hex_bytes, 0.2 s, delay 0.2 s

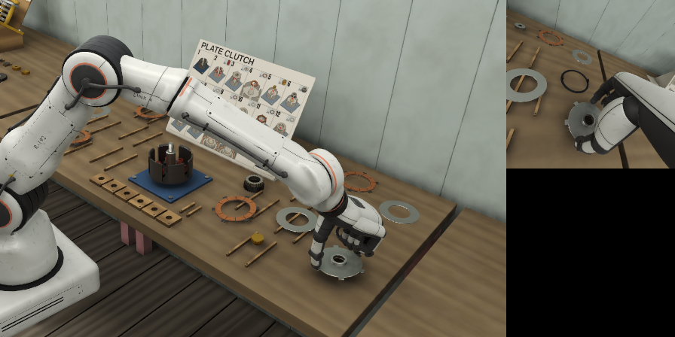R 243 758 936, -4 99 9, 88 0 47, 60, tips 21 11 177, 21 122 178, 9 63 89, -14 60 80, -31 60 73. Base. Camera 802, 4 51 86, 100 -7 0

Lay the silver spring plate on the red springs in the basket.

A9C7277AA8217FD6BAAAC800800800800800800800800800800800800800800800800800800
